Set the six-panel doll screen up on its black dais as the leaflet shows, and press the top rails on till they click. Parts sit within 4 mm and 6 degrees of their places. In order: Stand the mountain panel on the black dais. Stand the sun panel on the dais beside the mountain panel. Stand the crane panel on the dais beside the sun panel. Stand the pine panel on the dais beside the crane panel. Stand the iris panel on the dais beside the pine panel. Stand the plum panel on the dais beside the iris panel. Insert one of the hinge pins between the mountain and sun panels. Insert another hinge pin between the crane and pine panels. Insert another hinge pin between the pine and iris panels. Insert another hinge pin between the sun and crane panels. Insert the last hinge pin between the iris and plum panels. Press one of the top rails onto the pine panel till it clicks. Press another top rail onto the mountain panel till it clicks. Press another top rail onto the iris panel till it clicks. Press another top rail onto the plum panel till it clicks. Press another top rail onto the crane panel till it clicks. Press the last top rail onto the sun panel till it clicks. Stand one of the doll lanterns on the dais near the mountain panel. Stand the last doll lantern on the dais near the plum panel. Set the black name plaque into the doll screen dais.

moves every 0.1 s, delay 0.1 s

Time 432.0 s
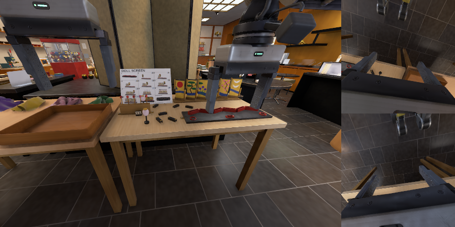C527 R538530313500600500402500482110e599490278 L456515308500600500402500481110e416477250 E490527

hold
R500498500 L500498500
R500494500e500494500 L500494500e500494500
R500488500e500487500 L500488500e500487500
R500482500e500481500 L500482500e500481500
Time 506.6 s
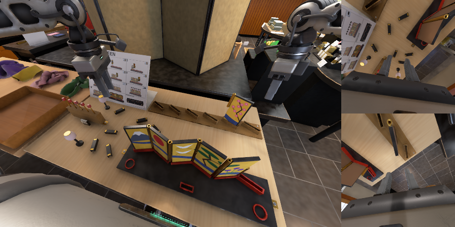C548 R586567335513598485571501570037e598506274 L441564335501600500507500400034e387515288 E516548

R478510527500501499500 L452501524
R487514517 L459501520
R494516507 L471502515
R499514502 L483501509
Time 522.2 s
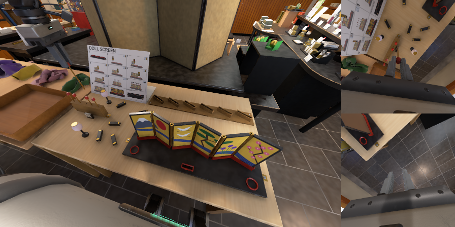C548 R628565286500600499565500576025e629520215 L407550356500600500504500400013e387515289 E516548

L549493479500498500500
L549492479
L549492479499499499500
L549493479499498499500
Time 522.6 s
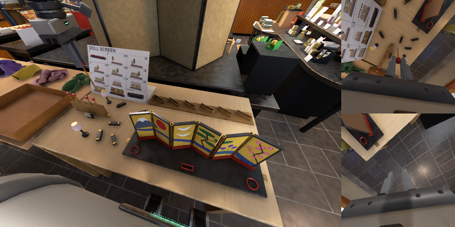C548 R628565286500600500565500576025e629520215 L425547348499600501505501400013e388513289 E516548

L549493479
L549493478500499499500e513484509
L549492478500498499500
L548492479
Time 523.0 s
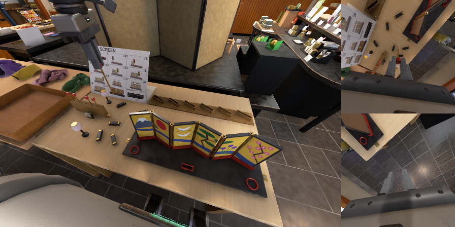C548 R628565286500600500565500576025e629520215 L449543337499600501509501400013e394506294 E516548

L548492479499499499500
L548492479499499499500
L547492479500499499500e527478511
L546494480500499499500e528478509
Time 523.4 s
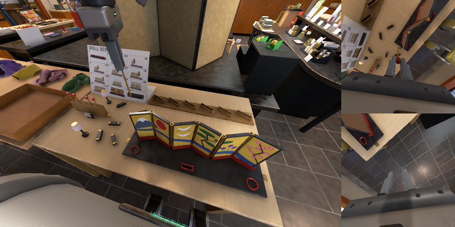C548 R628565286500600499565500576025e629520215 L468540329500600500510500400013e402500298 E516548

L537500484
L526506489
L513513494
L505515498
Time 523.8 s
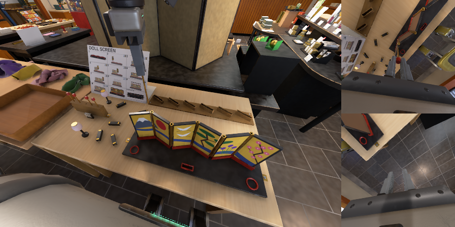C548 R628565286500600499565500576025e629520215 L482541323500600500511500401013e412493302 E516548

L500511500
L499506501
hold
hold
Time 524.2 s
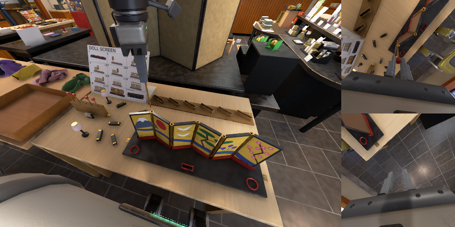C548 R628565286500600500565500576025e629520215 L482545323501600500511500401013e412495303 E516548

hold
L501504500500499501500
L502509501499499501500
L502511501499499501500
L501510501
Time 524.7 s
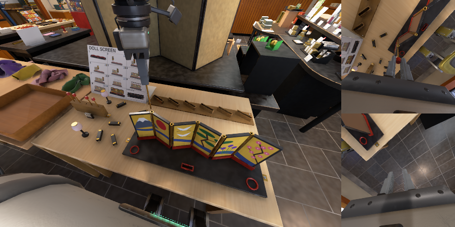C548 R628565286500600500565500576025e629520215 L483548323499600499512499401013e413495304 E516548

L501510500500499500500
L500511500
L500517500
L500525500e500507504
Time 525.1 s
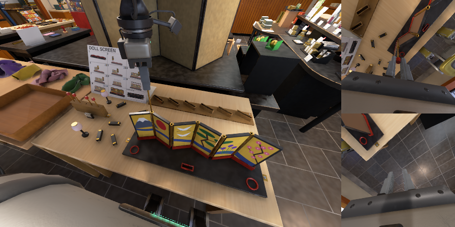C548 R628565286500600500565500576025e629520215 L483552323499600499513499401013e414497305 E516548

L500531501e501508505
L500534500e501510506
L500535500e502512507
L500534500e502512507
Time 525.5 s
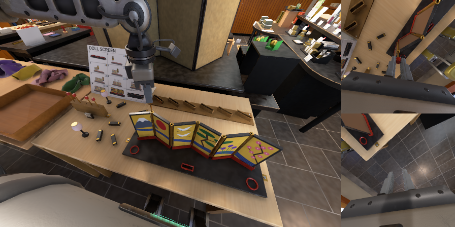C548 R628565286500600500565500576025e629520215 L483568323499600499513499401013e414502308 E516548

L500530500
L500524500
L500513500
hold
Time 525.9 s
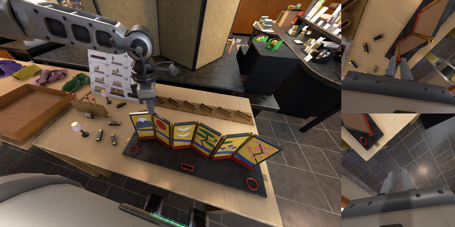C548 R628565286500600500565500576025e629520215 L483579323499600499513499401013e415506311 E516548

hold
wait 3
L500499501
hold
hold
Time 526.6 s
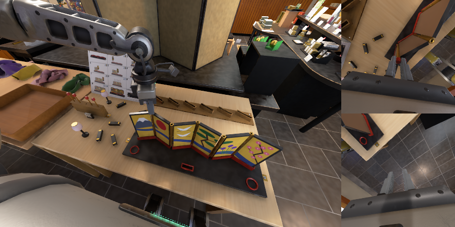C548 R628565286500600500565500576025e629520215 L483578323499600499513499401013e415506311 E516548

hold
L500500500500500500516
hold
hold
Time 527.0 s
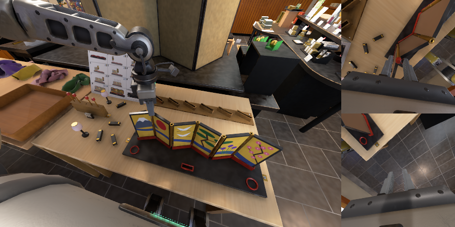C548 R628565286500600500565500576025e629520215 L483578323499600499513499401029e415506311 E516548

hold
L500494500
L500484500
L495475503
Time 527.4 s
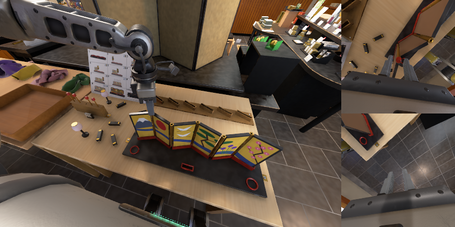C548 R628565286500600500565500576025e629520215 L483576323499600499513499401029e415506310 E516548

L486471507500499500500
L474476512
L462487517500498500500e472505482
L455498520e471510481
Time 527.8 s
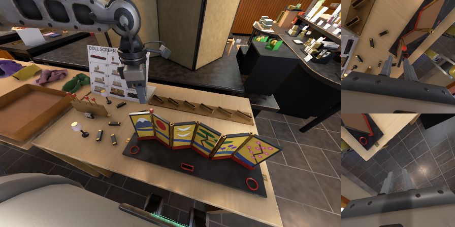C548 R628565286500600500565500576025e629520215 L475566327500600499514499401029e408504306 E516548

L454506521500498501500
L454510522500497501500
L453512522500497500500
L453513522500498500500
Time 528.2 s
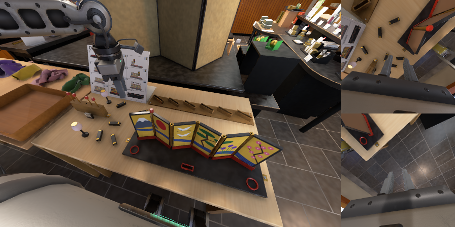C548 R628565286500600500565500576025e629520215 L452569338500600499518499402029e394512296 E516548

L454512521500498501500
L455512521501498501503
L454512522501498500500e490509489
L454512522500498500500e493506492
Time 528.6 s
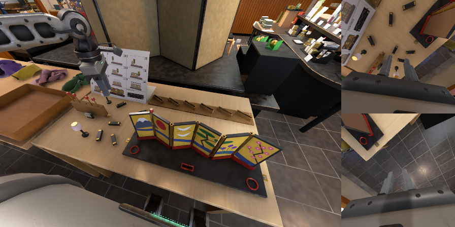C548 R628565286500600500565500576025e629520215 L432574347500600499521499402032e388518291 E516548

L454511522501498500500
L454512521501498500500
L454512521500498501500
L459513520500498501500
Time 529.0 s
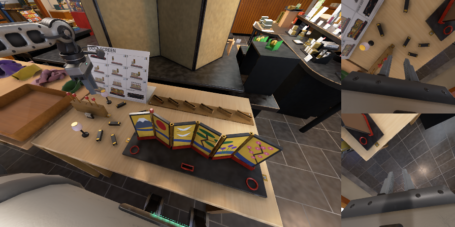C548 R628565286500600500565500576025e629520215 L414579355500600499524499403032e386521289 E516548

L467517516
L479519510
L491518505
L499514501
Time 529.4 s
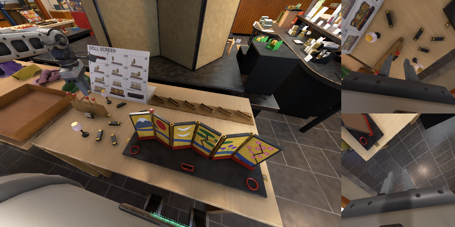C548 R628565286500600500565500576025e629520215 L402586361500600499525499403032e387522291 E516548

L501508500
L500504500
hold
hold
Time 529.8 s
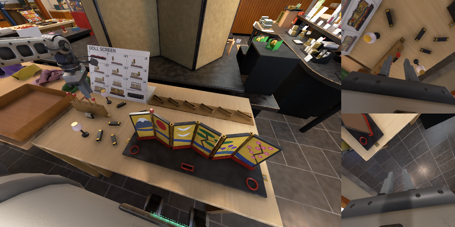C548 R628565286500600500565500576025e629520215 L402590361500600499525499403032e388523292 E516548

hold
L501508500501500500500
L502517501501500499500
L502519500
L501515500
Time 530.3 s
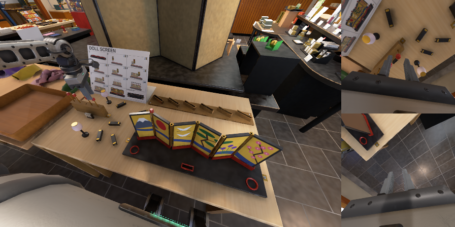C548 R628565286500600500565500576025e629520215 L402594361500600500525500403032e388525292 E516548

L500509500
hold
hold
L500500500500500500468
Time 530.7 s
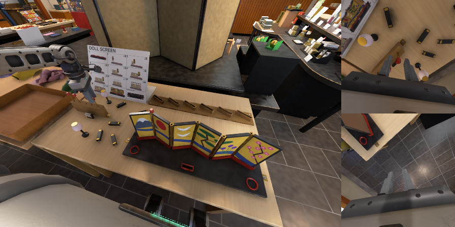C548 R628565286500600500565500576025e629520215 L402598361500600500525500403032e388525292 E516548

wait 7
L500501500
hold
hold
L500488499
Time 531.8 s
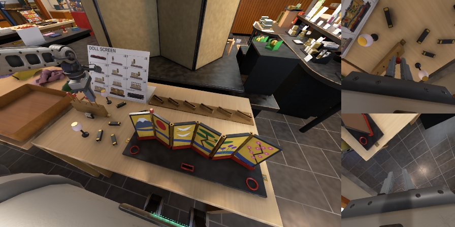C548 R628565286500600500565500576025e629520215 L402598361500600500525500403014e388525293 E516548

L500475499
R500500500 L500463500
L501457500
L501452500
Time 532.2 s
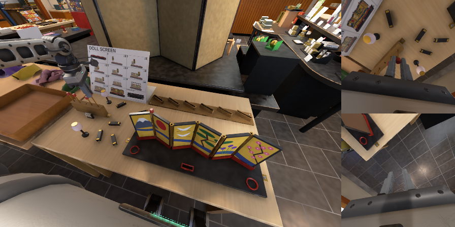C548 R628565286500600500565500576025e629520215 L402588361501600500525500403014e387524291 E516548

L502449499500499501500
L509449496
L519453492500499500500
L531462487
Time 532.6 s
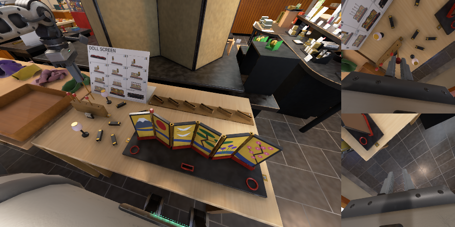C548 R628565286500600500565500576025e629520215 L405564360500600501526501403014e387518290 E516548

L541472483499498500500
L547480481
L550486480500499500500e506489504
L551491479500499499500
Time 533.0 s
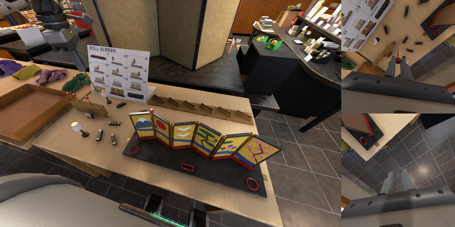C548 R628565286500600499565500576025e629520215 L423552352499600500528501404014e389514291 E516548

L551493479500498499500
L551494479
L552494479499499500500
L552493479499498500500e520482514
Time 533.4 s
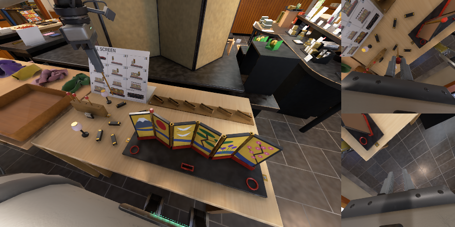C548 R628565286500600500565500576025e629520215 L443549344500600501530501405014e393511294 E516548

L551493479500498499500e522480513
L550493479e525481513
L551493479500499499500e529482515
L552493479500498499500e533481515
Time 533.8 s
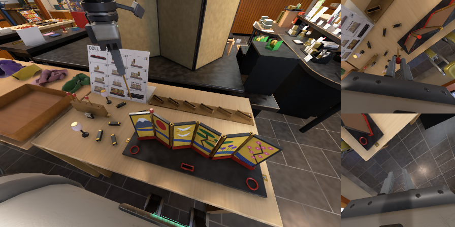C548 R628565286500600499565500576025e629520215 L468546334500600501532501405014e406500302 E516548

L551494479e536481513
L550494479500499500500
L551493479500499500500
L551493479500498500500
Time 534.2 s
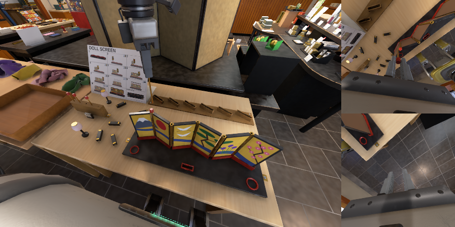C548 R628565286500600499565500576025e629520215 L490543325499600501534501406014e423493308 E516548

L551493479
L551493479499499499500e546486501
L549494480
L541499483
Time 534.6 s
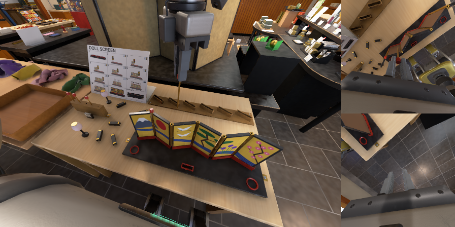C548 R628565286500600499565500576025e629520215 L512540315499600500536500407014e443487309 E516548

L530506487
L516513494
L505516498
L500513500
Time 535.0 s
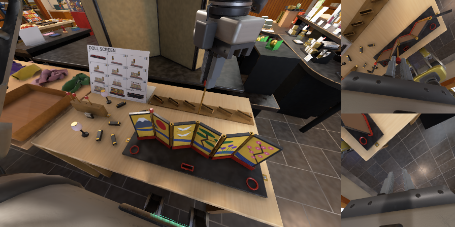C548 R628565286500600500565500576025e629520215 L523543311500600500536500407014e451488309 E516548

L500506501
hold
hold
L500505500500499500500
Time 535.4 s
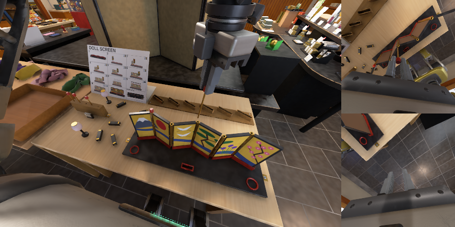C548 R628565286500600500565500576025e629520215 L524546311500600500536500407014e451488310 E516548

L501509501
L502510501499500500500
L502509501
L501509501
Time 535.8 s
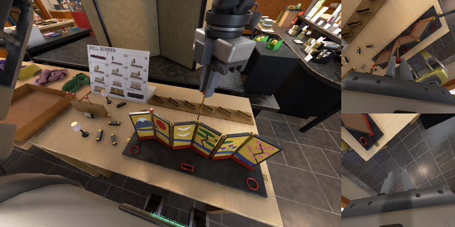C548 R628565286500600500565500576025e629520215 L524549311500600499537499407014e452489311 E516548

L500512500
L500519500
L500526500
L500531500e502508505
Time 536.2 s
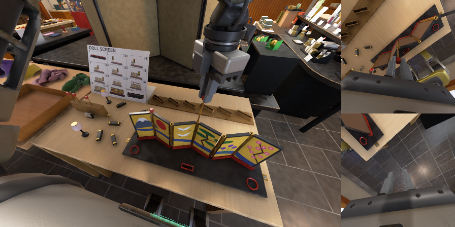C548 R628565286500600500565500576025e629520215 L524556311500600499537499407014e453493313 E516548

L500533500
L500534500
L500533500
L500529500
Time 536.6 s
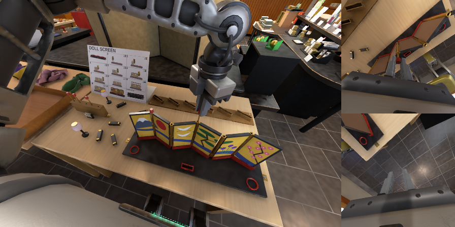C548 R628565286500600500565500576025e629520215 L524569312500600499537499407014e454497315 E516548

L500522500
L500512500
L500504500
hold
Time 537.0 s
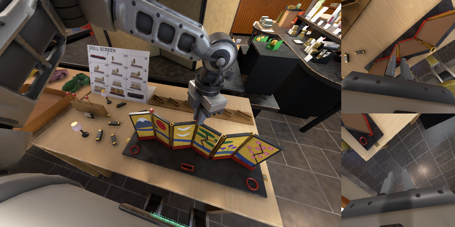C547 R628565286500600500565500576025e629520215 L524578312500600499537499407014e456501317 E516548

hold
L500500500
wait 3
L500500500500500500515
hold
hold
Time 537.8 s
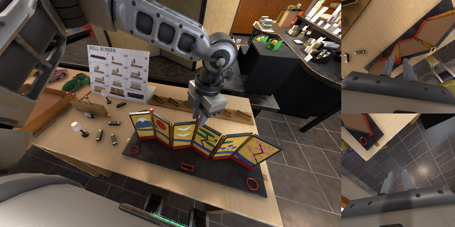C548 R628565286500600500565500576025e629520215 L524578311500600499537499407029e456501317 E516548

hold
L500496500
L500485501
L496475503
L486470506
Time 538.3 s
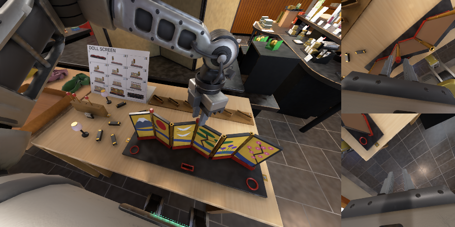C548 R628565286500600500565500576025e629520215 L524574312500600499537499407029e454499316 E516548

L474472510
L461482515500501500500
L452494518
L449502520500502500500e451506494
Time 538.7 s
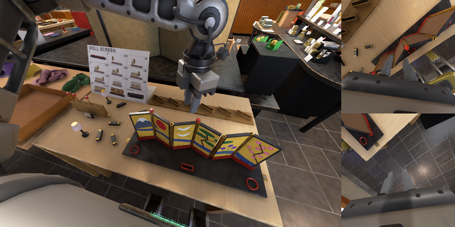C548 R628565286500600500565500576025e629520215 L511564317500600499536499407029e437497314 E516548

L450506520e453508492
L451508519500501500500e455512490
L450508519500501501500e457514488
L450508520500502501500e459516486
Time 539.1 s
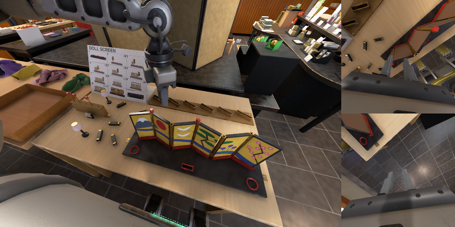C547 R628565286500600500565500576025e629520215 L492567324501600499535499406029e421500311 E516548

L450508520e461515483
L450508519500501500500
L451508519500502500500
L450509519
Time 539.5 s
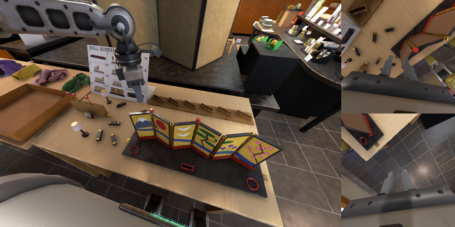C548 R628565286500600500565500576025e629520215 L467570334501600499532499405029e400509302 E516548

L450508520500501501503
L450508520501501501500
L451508520501502501500e482510482
L450508519
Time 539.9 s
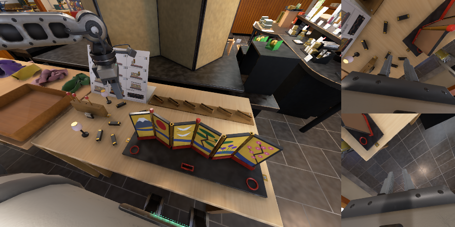C548 R628565286500600500565500576025e629520215 L448574341501600499530499405032e392515295 E516548

L451507520500501500500
L450509519500501500500
L450508520500502500500
L451508520
